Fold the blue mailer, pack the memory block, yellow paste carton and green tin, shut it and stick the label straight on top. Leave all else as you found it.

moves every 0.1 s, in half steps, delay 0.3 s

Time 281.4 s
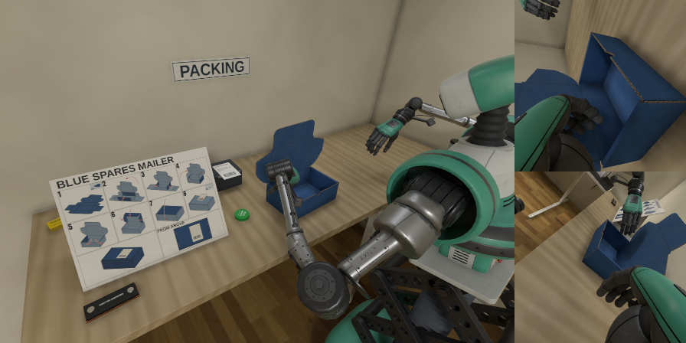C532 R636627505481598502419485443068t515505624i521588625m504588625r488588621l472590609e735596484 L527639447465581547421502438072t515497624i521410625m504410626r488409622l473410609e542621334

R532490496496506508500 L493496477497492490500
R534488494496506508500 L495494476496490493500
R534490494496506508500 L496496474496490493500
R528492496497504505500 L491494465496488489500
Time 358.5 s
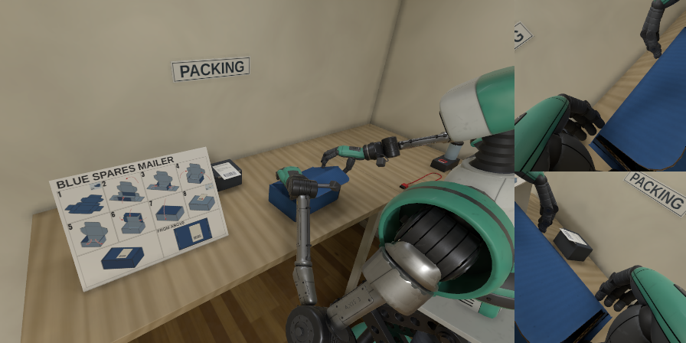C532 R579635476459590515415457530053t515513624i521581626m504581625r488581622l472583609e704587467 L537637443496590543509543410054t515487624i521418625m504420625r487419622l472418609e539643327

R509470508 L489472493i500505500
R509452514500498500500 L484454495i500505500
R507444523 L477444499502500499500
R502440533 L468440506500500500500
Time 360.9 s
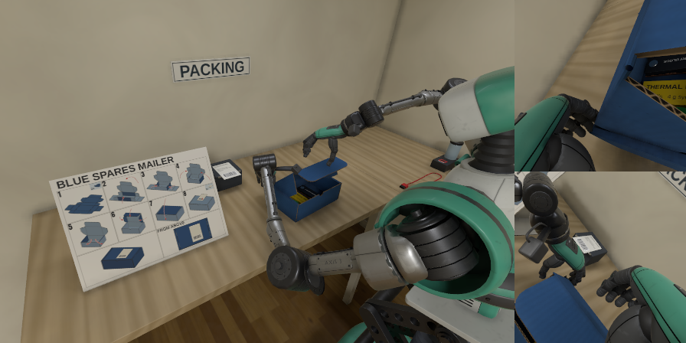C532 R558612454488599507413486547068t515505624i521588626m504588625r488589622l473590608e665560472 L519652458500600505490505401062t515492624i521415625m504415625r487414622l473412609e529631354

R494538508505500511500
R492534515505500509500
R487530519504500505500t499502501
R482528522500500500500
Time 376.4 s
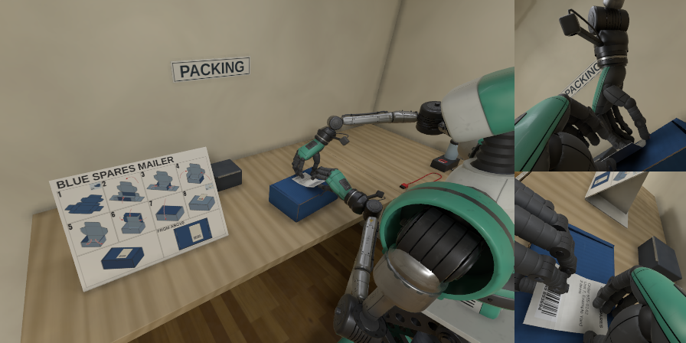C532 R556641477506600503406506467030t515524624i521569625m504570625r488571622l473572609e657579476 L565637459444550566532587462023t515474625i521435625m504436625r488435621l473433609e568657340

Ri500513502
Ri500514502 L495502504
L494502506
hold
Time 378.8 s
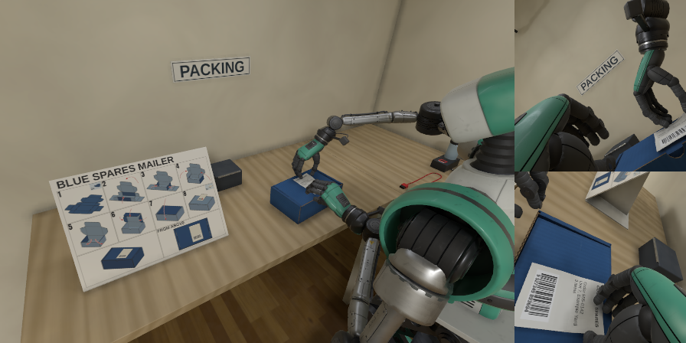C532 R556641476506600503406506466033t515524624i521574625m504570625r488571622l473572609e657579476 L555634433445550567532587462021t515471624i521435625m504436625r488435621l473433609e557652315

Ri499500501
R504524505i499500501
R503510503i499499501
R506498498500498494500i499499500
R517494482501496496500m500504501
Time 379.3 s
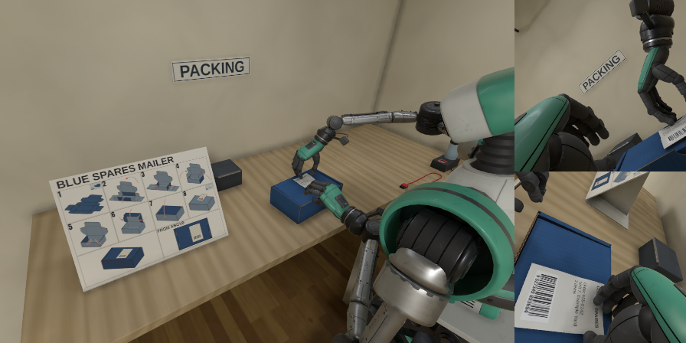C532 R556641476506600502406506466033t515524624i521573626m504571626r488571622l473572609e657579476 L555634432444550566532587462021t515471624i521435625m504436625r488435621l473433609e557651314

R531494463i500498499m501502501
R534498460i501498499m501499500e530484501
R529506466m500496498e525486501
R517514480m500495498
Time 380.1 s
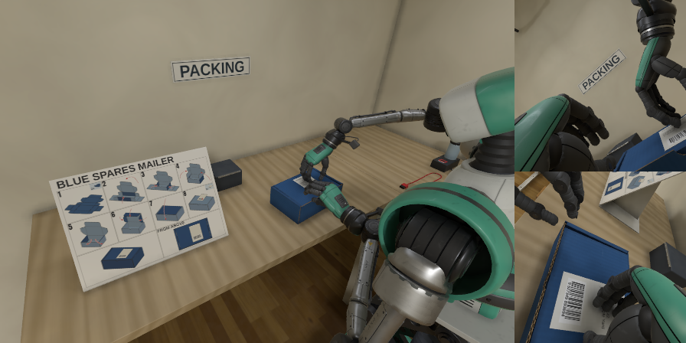C532 R563641468508600503407508465032t515524624i521570625m504572625r488571622l473572609e664577476 L555634433444550566532587462021t515471624i521435625m504436625r488435621l473433609e557651314

hold
hold
R510498493i500503501
R520490483
R527490471i500502500m500500501
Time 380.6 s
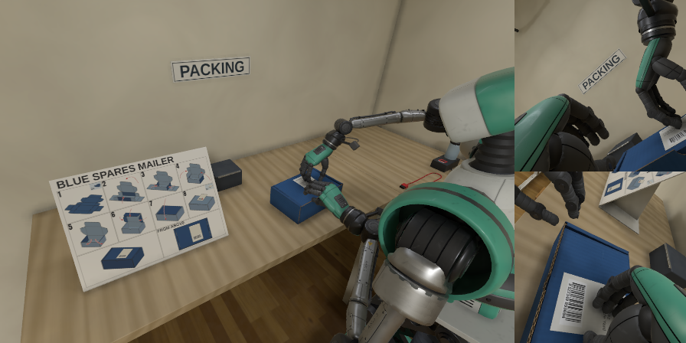C532 R563641468507600503407507465030t515524624i521568625m504570625r488571622l473572609e664577476 L554634432444550566532587462021t515471624i521435625m504436625r488435621l473433609e557651314

R531496463i500500499
R523510472m500500499
R510518486i500499500m500500499
R503516497
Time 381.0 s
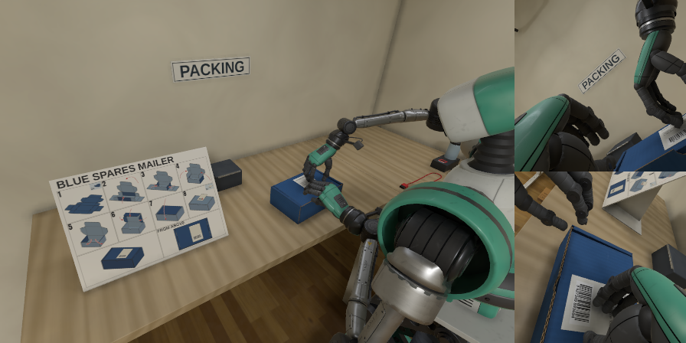C532 R566640465508600503407508465031t515524624i521571626m504570626r488571622l473572609e667576476 L554634433444550566532587462021t515471624i521435625m504436625r488435621l473433609e557651314

hold
Rm500501501
hold
hold
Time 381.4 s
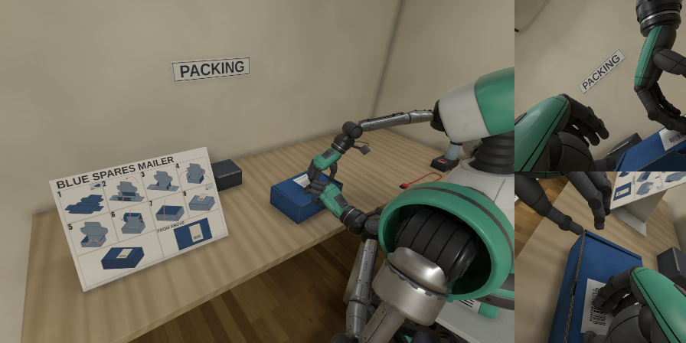C532 R569642461507600503407508465030t515524624i521569625m504569625r488571622l473572609e670576476 L554634433444550566532587462021t515471624i521435625m504436625r488435621l473433609e557651314

R502512499
R502516499m500502501
R503518501
R503518501i500502501
hold
Ri500503501m500504501
Rm500504502
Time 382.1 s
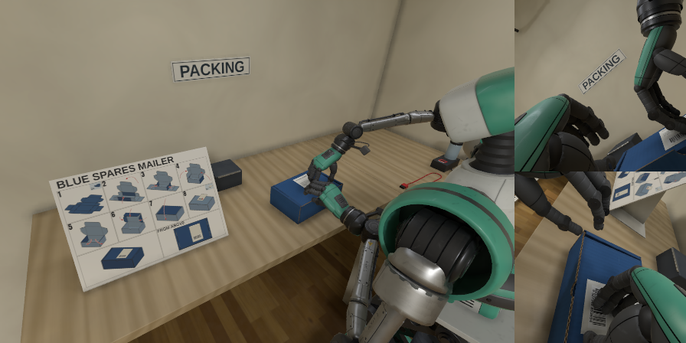C532 R569642461506600503407507465029t515524624i521568625m504568625r488571622l473572609e670576476 L555634432444550566532587462021t515471624i521435625m504436625r488435621l473433609e557651314

Ri500504501m500505502
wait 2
R503492501t500494500i500511501m500511502r500505500l500505500e499484498 Lt500505500i500494500m500494500r500494500l500494500
R505466503t500489500i500518500m500519501r500511500l500509500 Lt500511500i500489500m500488500r500488500l500488500
R509446510t500484500i500519499m500522499r500514500l500516500 Lt500516500i500484500m500484500r500487501l500484500
R521444521t500483500i500514499m500514499r500516500l501513499 Lt500518500i500482500m500482500r500485501l500483500
R539456538i500507500m500506499l501508499 Lt500516500i500484500m500484500r500484500l500485499
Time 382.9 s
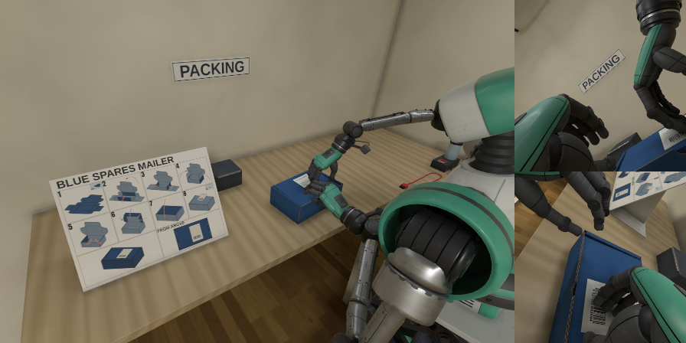C532 R570640461508600503407508465038t515522624i521575626m504575626r488573622l472575609e670576476 L554634433444550566532587462026t515474624i521433626m504433625r488432621l473430609e557651314

R557468556i500502500m500499500l500504499 Lt500511500
R569474567t500498500m500499500l500502500e564506491
R572478572i500499500l499502499e561504487
R572478572e559508486
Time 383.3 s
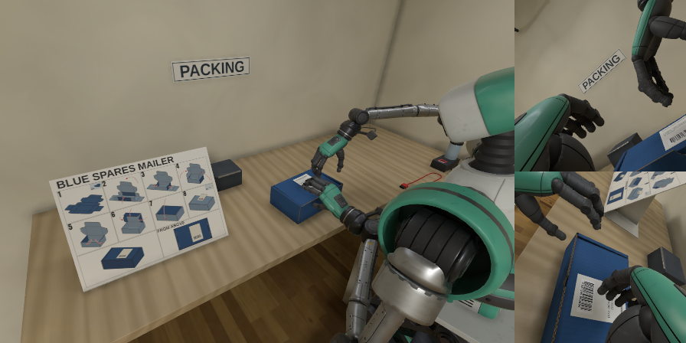C532 R576630467508600503407508465073t515504624i521592625m504592625r488590622l473590609e675573475 L554634433444550566532587462067t515493625i521412626m504412625r488413622l472409609e557651314

R569478567e548504485
R544490541l500499500e527502492
Rl501498501e508502498
R500504500
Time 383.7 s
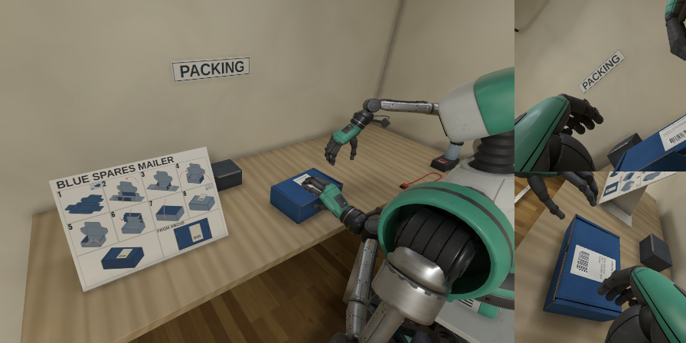C532 R591625482508600503407508465073t515503624i521591625m504591625r488591622l472592608e689575473 L554634433444550566532587462073t515497624i521409626m504409625r488409621l473409608e557651314

hold
Rl500502500
hold
L502500499
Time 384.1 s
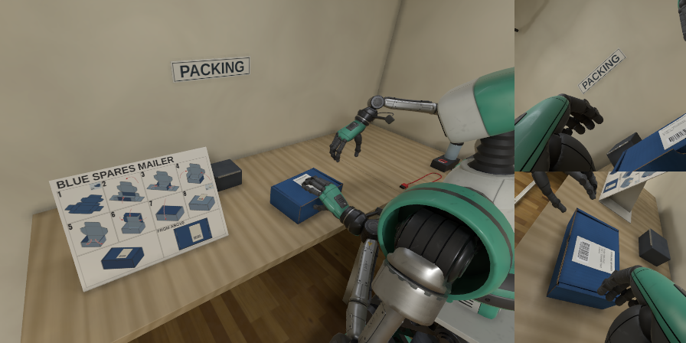C532 R594624486508600502407508465073t515503624i521591625m504591625r488591622l473591609e692576472 L554634433444550566532587462073t515497624i521409626m504409625r488409621l473409608e557652314

L503500497
L503498497
hold
hold
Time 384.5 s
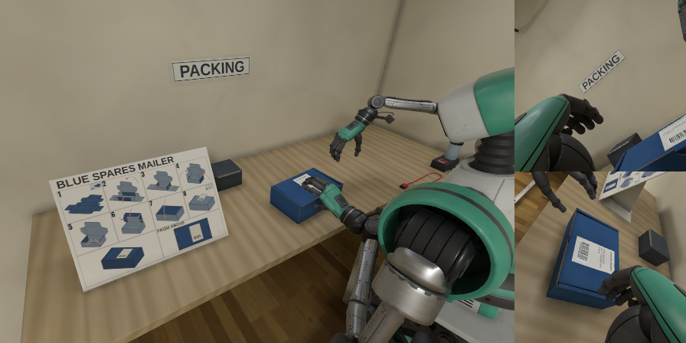C532 R594624485508600503407508465073t515503624i521591625m504591625r488591622l473591609e692575472 L555634433444550566532587462073t515497624i521409626m504409625r488409621l473409608e557652314

hold
L488472514
L475442529
L471428536e488504556
L471428536e486502563
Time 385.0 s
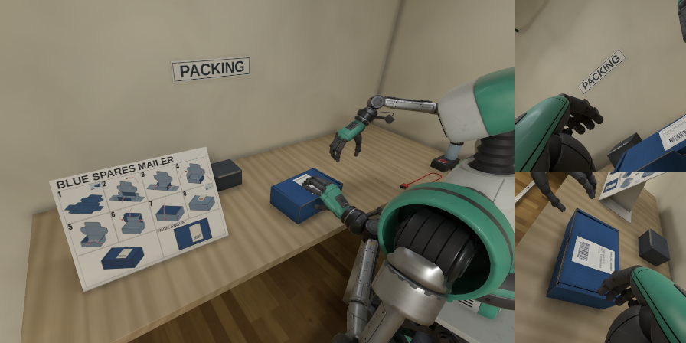C532 R594624485508600503407509465073t515503624i521591625m504591625r488591622l473591609e692575472 L555634432444550566532587462073t515497624i521409626m504409625r488409621l473409608e557652314

L471430534e485500565
L474436531e486498563
L483458520e491496540
Le496498516
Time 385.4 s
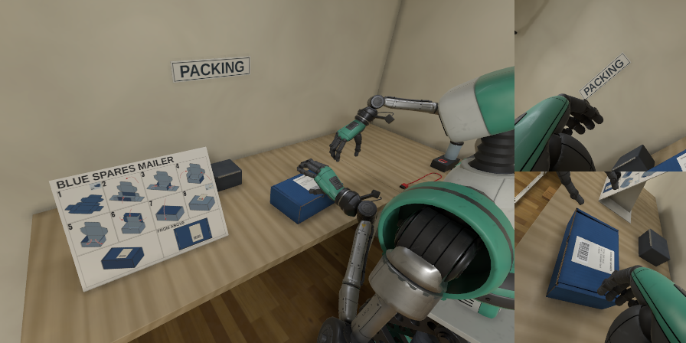C532 R594624486508600503407508465073t515503624i521591625m504591625r488591622l473591609e692575472 L549620439444550566532587462073t515497624i521409626m504409625r488409621l473409608e555653325

hold
hold
hold
hold
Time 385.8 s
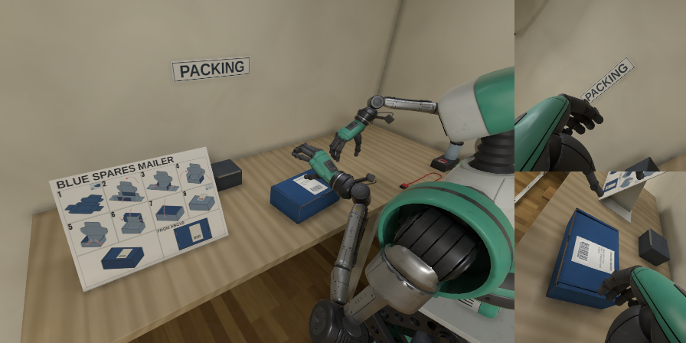C532 R594624486508600503407509465073t515503624i521591625m504591625r488591622l473591609e692575472 L545612444444550566532587461073t515497624i521409626m504409625r488409621l473409608e553653334

L500500500
L498500501500498500500
hold
L500500500500500500500
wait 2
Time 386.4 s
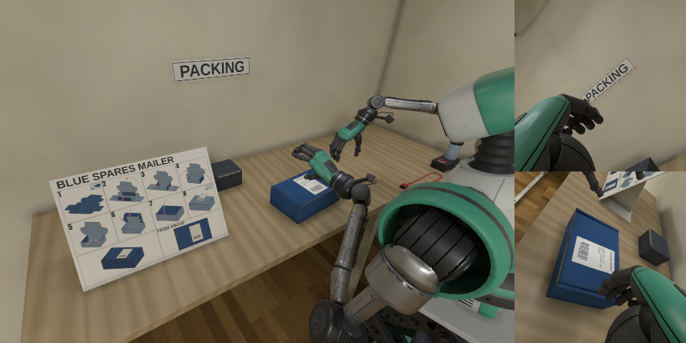C532 R594624485508600503407509465073t515503624i521591625m504591625r488591622l473591609e692575472 L545612444444550566532587462073t515497624i521409626m504409625r488409621l473409608e553653334

hold
hold
hold
hold
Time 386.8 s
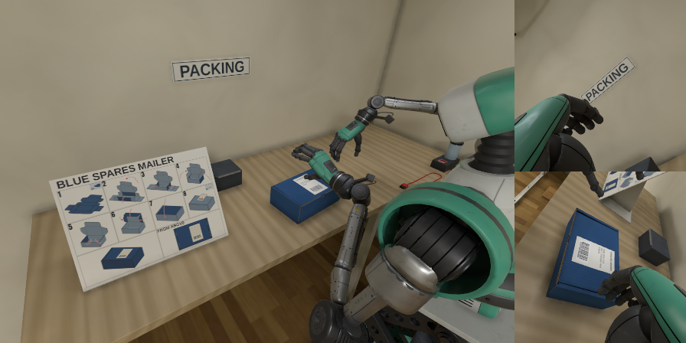C532 R594624485508600503407509465073t515503624i521591625m504591625r488591622l473591609e692575472 L545612444444550566532587462073t515497624i521409626m504409625r488409621l473409608e553653334

hold
hold
hold
hold
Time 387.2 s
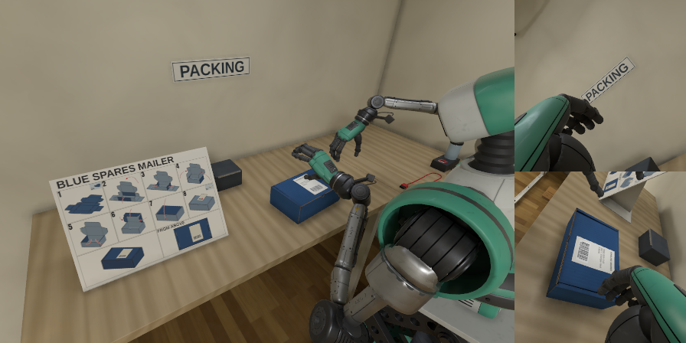C532 R594624485508600503407509465073t515503624i521591625m504591625r488591622l473591609e692575472 L545612444444550566532587462073t515497624i521409626m504409625r488409621l473409608e553653334

done
